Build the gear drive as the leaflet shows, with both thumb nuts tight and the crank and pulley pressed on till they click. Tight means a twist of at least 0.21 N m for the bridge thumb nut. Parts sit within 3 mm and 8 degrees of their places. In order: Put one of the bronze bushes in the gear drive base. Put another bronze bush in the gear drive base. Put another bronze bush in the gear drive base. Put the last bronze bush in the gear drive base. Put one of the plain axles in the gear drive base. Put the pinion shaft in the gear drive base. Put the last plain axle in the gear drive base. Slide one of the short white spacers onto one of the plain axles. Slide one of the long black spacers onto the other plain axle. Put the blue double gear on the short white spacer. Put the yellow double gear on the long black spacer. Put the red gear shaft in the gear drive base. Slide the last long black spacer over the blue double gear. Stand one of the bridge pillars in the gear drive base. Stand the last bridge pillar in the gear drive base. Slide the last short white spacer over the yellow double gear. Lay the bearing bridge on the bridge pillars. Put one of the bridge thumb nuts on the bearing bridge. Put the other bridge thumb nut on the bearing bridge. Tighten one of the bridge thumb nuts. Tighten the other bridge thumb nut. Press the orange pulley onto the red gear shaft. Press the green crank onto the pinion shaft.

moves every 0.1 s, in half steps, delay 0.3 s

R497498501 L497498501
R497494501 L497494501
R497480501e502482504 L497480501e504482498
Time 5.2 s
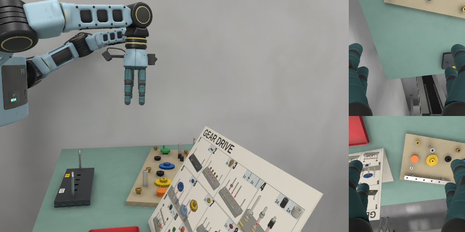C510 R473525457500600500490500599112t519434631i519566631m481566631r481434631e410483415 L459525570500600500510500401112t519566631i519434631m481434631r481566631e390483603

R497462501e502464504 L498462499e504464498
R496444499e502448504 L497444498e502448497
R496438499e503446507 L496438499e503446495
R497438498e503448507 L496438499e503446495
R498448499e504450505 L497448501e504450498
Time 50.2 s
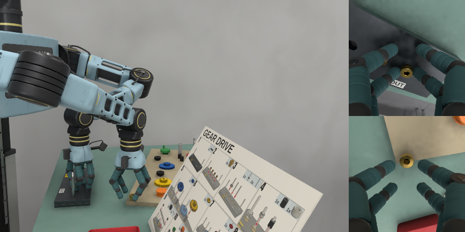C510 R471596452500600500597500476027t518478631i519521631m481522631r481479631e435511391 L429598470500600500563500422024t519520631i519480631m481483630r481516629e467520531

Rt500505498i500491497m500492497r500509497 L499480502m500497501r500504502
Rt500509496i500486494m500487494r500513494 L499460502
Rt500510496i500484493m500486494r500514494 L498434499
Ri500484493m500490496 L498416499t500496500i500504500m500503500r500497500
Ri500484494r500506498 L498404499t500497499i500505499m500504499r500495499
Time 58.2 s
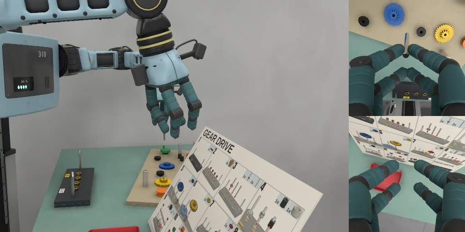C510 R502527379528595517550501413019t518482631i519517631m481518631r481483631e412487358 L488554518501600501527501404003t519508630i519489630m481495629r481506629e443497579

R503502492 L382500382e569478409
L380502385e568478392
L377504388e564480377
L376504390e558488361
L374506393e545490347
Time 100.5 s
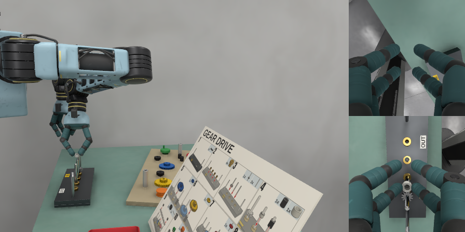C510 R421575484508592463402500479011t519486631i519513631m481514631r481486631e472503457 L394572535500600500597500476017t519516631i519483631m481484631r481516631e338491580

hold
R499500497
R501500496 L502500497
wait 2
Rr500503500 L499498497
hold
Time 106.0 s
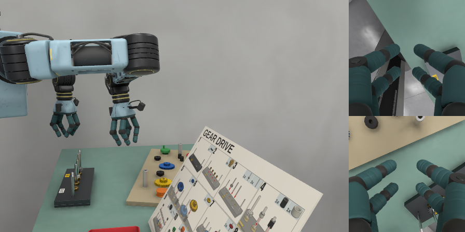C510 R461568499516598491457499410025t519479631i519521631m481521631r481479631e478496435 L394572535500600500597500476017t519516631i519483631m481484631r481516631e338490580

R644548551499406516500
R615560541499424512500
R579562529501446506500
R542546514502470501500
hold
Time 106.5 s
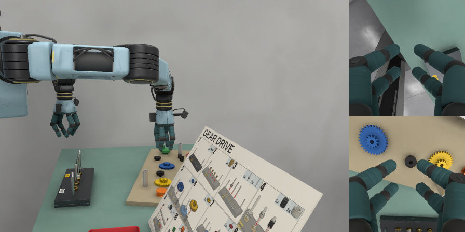C510 R493575511503600500529499404025t519479631i519521631m481521631r481479631e478502438 L395572535500600500597500476017t519516631i519483631m481484631r481516631e339490580

R503506499
hold
hold
B501500501
B505496510
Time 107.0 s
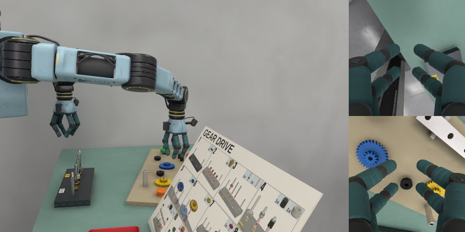C510 R504583515500600500551500414025t519479631i519521631m481521631r481479631e476508446 L394572535500600500597500476017t519516631i519483631m481484631r481516631e339490580

B512490527
B520484545
B526480557
B529478562
B529479561
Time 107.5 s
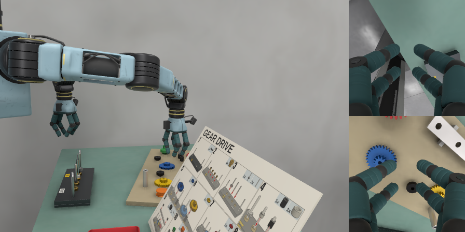C510 R504583523500600500556500417025t519479631i519521631m481521631r481479631e479508451 L394572537500600500598500481017t519516631i519483631m481484631r481516631e337490579

B524482552
B517487537
B508494517
hold
hold
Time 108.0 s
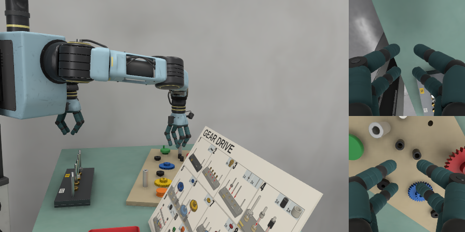C510 R506584555500600500571500430025t519479631i519521631m481521631r481479631e495508479 L395572546500600500600500501017t519516631i519483631m481484631r481516631e330490576

hold
hold
hold
hold
hold
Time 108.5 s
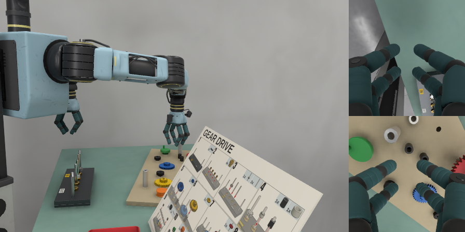C510 R505583557500600500572500431025t519479631i519521631m481521631r481479631e497507483 L394572547500600500600500502017t519516631i519483631m481484631r481516631e329490575

hold
R502528497 L507486522503500499500t500508500i500492500m500492500r500509500
R508556496 L518474548507498500500
R508562496 L534472588512496501500
R504548498 L547482616516494501500
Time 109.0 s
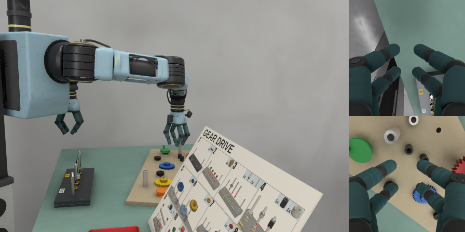C510 R505583557500600500572500431025t519479631i519521631m481521631r481479631e497508483 L394572547500600500600500502018t519517631i519483631m481483631r481516631e329490575

R499536497 L554498635519494501500
R498534499t500505500i500495500m500496500r500505500 L555512641522494500500e545504504
R498526496 L555524641522494500500e555510504
R497516498t500505500i500495500m500496500r500505500 L554536638522494500500e561518503
R498506499t500503500i500497500m500496500r500504500 L551552631520494499500e567532501
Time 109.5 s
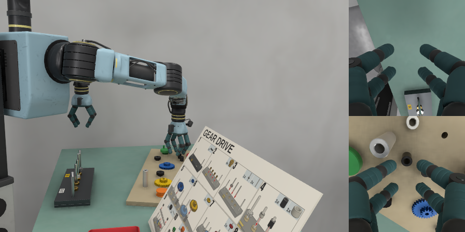C510 R506594557500600500572500431025t519479631i519521631m481521631r481479631e495513485 L402568566499600508600501505033t519524631i519475631m481476631r481525631e331489575

Rt500503499i500496499m500496499r500504499 L545568622520496499500
Rt500501500i500499500m500498500r500501500 L534578593516496498500
Rt500504499i500494498m500495499r500505498 L522576561513498499500
R498498496t500507497i500488495m500490496r500511495 L510554528
Rt500510496i500484493m500487494r500515494
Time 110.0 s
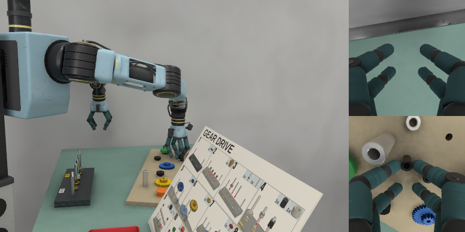C510 R507598557500600500572500431013t519485631i519515631m481515630r481486631e494515486 L415579598497598522599501510033t519524631i519475631m481476631r481525631e344494576

Rt500508497i500487495m500492496r500509496
Rm500496499r500504499 L499500497
R498494499t500507498i500489496m500497499r500502499
R498488499t500506498i500490497m500498500r500502500
R498472499t500505498i500491497m500499500r500501500
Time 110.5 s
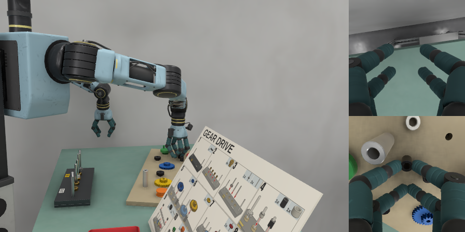C510 R506598557500600500572500431010t519487630i519513630m481507628r481495627e494515486 L417587604497597526599500511033t519524631i519475631m481476631r481525631e350500575

R498454496t500504499i500493498m500501501r500499501
R495428497t500503499i500495498m500502501r500497501
R487410491t500502500i500496499m500503501r500496501
R452404478500504500500t500502500i500497499m500504501r500496501
R413412458500506500500t500501500i500498499m500504501r500497501
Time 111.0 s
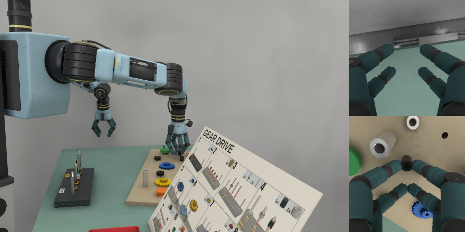C510 R506593557500600500572500431011t519487631i519514631m481508629r481493629e495513485 L417587604497597526599500511033t519524631i519475631m481476631r481525631e351500575

R379430443499510502500r500497501
R362446436499510502500
R356460432497512501500i500498500m500502501e510472475
R353470432496512502500
R350476430496512502500i500499500r500499501
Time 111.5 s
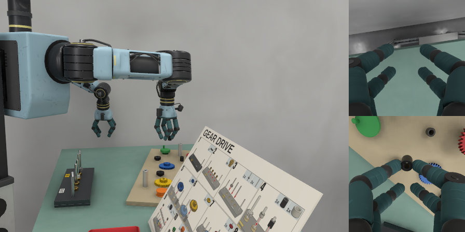C510 R492575550501600501569500428012t519486631i519514631m481513630r481489630e501503476 L417587603497597526599500511033t519524631i519475631m481476631r481525631e351500575

R350480430498510503500t500501499
R351484428499510502500
R351488428498512503500
R350490430498512503500i500497499
R350494430498512503500t500503500i500494498m500497499r500503499e463494569
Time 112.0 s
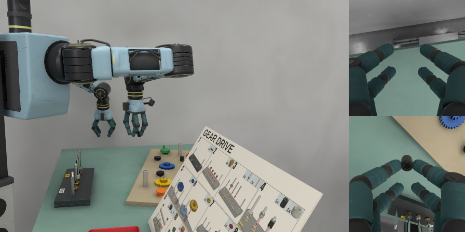C510 R460569536501600501563500423013t519486631i519515631m481514631r481487631e502499473 L417587604497597526599500511033t519524631i519475631m481476631r481525631e351501575

R350498430499510502500t500504499i500493497m500496498r500505498
R348500429499510502500m500496498
R348506429499512502500i500495498m500498499r500502499
R352510429499512502500t500503499i500496499m500500501r500499500
R374520439498510503500t500502500m500502501r500498501
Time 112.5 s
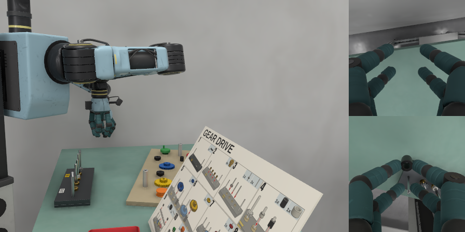C510 R432567523501600501557500418011t519486631i519514631m481512630r481489630e496497485 L417587604497597526599500511033t519524631i519475631m481476631r481525631e351501575

R402526453i500497500
R441522470498504503500r500498501
Rt500502499i500497499m500502500
Ri500497499
Rt500501499r500499500
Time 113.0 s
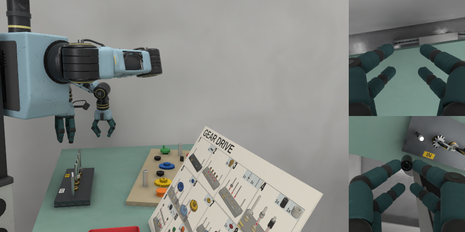C510 R402571509501600500551500414012t519486631i519514631m481512630r481490630e477501504 L417587604497597526599500511033t519524631i519475631m481476631r481525631e351501575

Ri500498499
hold
B500500494
Rt500502500i500496499m500498500r500501500 B499500484
Rt500504499i500494498m500497499r500503499 B498501471
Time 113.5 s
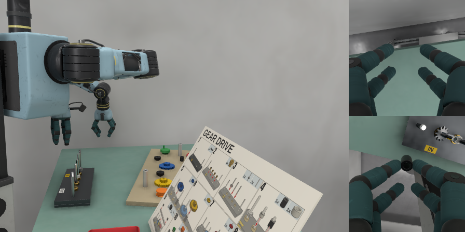C510 R400572508500600500550500413012t519486631i519514631m481514630r481488630e474502506 L417587604497597526599500511033t519524631i519475631m481476631r481525631e351501575

R501500496m500497499 B498501460
Rt500503499i500495498m500499500r500501499 B497501450
Rt500502499i500496498r500499500 B497501441
Ri500497499m500501501 B496501432
Rm500502501 B496501426
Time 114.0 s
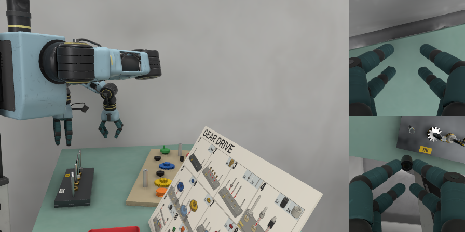C510 R403572505500600500542500409011t519486631i519514631m481511629r481490630e477502499 L429587599500597526600500501033t519524631i519475631m481476631r481525631e358501576

Rt500501500r500498501 B495502422
Ri500497499 B496502419
B496502418
Ri500498499m500501500 B496502420
B495502423
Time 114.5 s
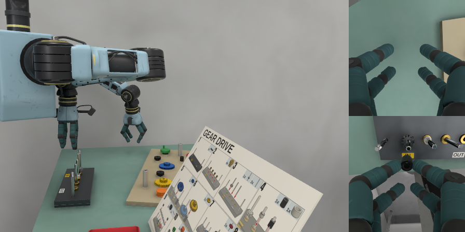C510 R411572496500600500517500402012t519486631i519514631m481513631r481489630e481502472 L460588580506597525597500476033t519524631i519475631m481476631r481525631e385501577

R498498499501500498500 B496501427
R497498498 B496501433
B497501442
B497501451
B498501462
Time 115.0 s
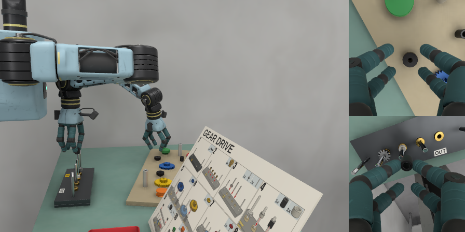C510 R417572484500600500489500401012t519486631i519514631m481514631r481488630e477502442 L488587552513597522587500450033t519524631i519475631m481476631r481525631e415501569

B498500473
B499500486
hold
hold
hold
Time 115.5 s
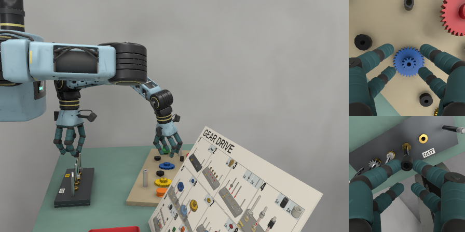C510 R419572478500600500476500403012t519486631i519514631m481514631r481488630e472502425 L498587535516597520579500438033t519524631i519475631m481476631r481525631e431501560

R496510502503500502500 L499512502 B500500500
R492522504504500505500 L499526502
R492528504506500506500 L499540502
R493528503 L500544500
R497522501 L498536499
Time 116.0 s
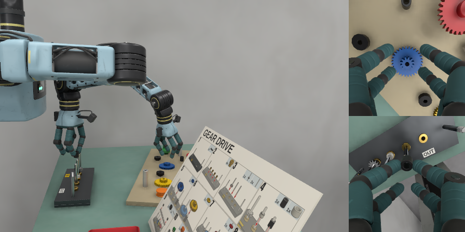C510 R419572478500600500475500403012t519486631i519514631m481514631r481488630e471502424 L499588534516597520578500438033t519524631i519475631m481476631r481525631e432501560

R498518499 L498522499
R498514499 L498512499
R498512499 L498508499
hold
hold
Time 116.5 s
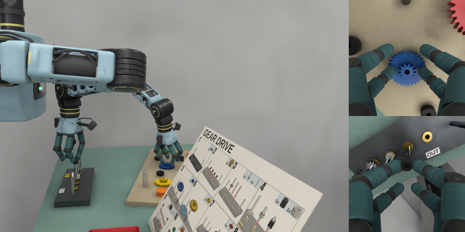C510 R418577479497600503475502403012t519486631i519514631m481514631r481488630e471506424 L499596534516597520578500438033t519524631i519475631m481476631r481525631e433506558

Lr500500501
hold
R498500499
R498502499 Lt500495500i500505500m500499500
R498518499 Lt500499500i500502500m500502500r500498500
R498534499 L497502501t500497499i500507498m500508498r500492498
R498546499 Lt500494498i500511496m500514496r500487496
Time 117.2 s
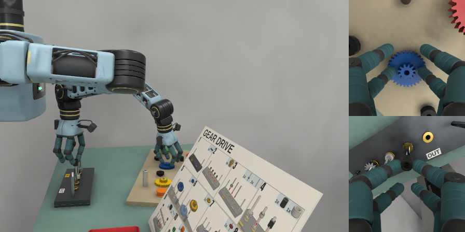C510 R418579479497600503475502403012t519486631i519514631m481514631r481488630e471507424 L499597534516597520578500438033t519524631i519475631m481476631r481524631e433506558

R499550497 Lt500492497i500514495m500517495r500483495
R498552499 Lt500494498i500510497
R498550499 Li500505499m500517495
R498538499 Li500501500
R498522499i500499500
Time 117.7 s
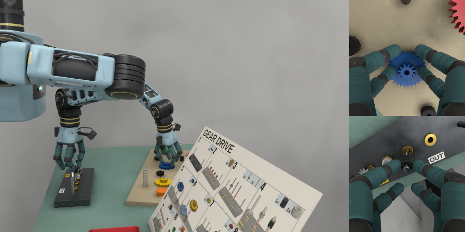C510 R418586479497600502475502403012t519486631i519514631m481514631r481488630e471510425 L499597534516597520578500438014t519517629i519487628m481476631r481524631e433506558

Rt500501500 L497500501
Rt500499500i500501500m500501500r500499500 L498496499
Rt500496500i500503500m500504500r500496500 L498492499
Rt500495500i500505500r500495500 L498488499
Ri500503500r500495500 Lt500496500i500504499m500517495r500482495
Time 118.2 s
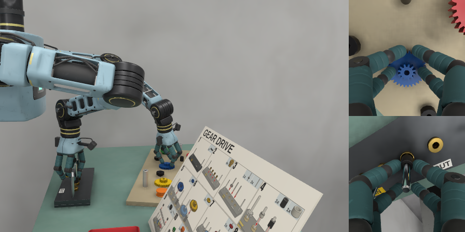C510 R418594479497600503475502403013t519486631i519515631m481514631r481488630e470514426 L499597534516597520578500438007t519514628i519491627m481476631r481524631e433506558

R498496499m500502500
R498480499 Li500503500r500487496
R498460499r500498501 L497496498t500497499i500503499m500511496r500489496
R498436499 L489472495500498500500m500511496
R499418497t500495500i500506500m500506501r500494501 L479444488500494500500
